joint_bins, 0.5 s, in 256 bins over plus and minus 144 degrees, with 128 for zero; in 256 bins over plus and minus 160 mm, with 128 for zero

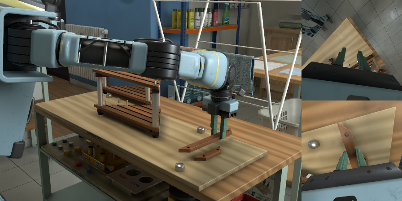R joints 101 48 -98 60 -88 75 11, 580 -447 57, 0 0 -100, 2 -100 0, 25. L joints 128 71 -95 114 101 -99 -9, 412 365 272, 0 -1 -100, 80 60 0, 35. Torso joints 463. Base. Camera -313 -1144 510, 62 73 -29, 76 -65 0

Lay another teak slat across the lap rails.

130 129 129 130 128 131 129 1 128 128 128 128 128 128 128 82 128 128 128 128
